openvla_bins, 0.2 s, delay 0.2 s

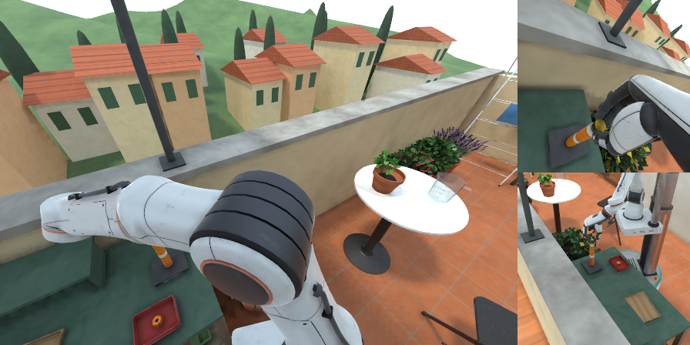R -365 204 647, -1 79 62, 18 -61 77, 18, tips 21 47 177, 34 88 178, 9 85 177, -14 60 80, -31 60 72. Base. Camera 1565, 0 -78 -62

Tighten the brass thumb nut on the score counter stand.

127 128 128 127 184 173 6 128 128 128 128 128 128 128 128 128 128 128 128 128 128 128 128 128 128
